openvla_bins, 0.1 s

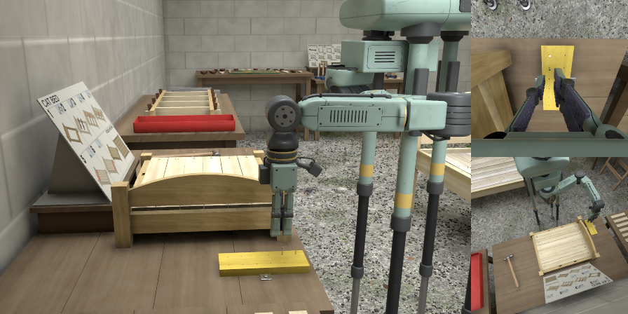R 97 149 981, 1 97 26, 8 26 -96, 16. Base. Camera 489, -1 -96 -26

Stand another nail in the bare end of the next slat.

128 130 129 128 128 128 34 128 128 128
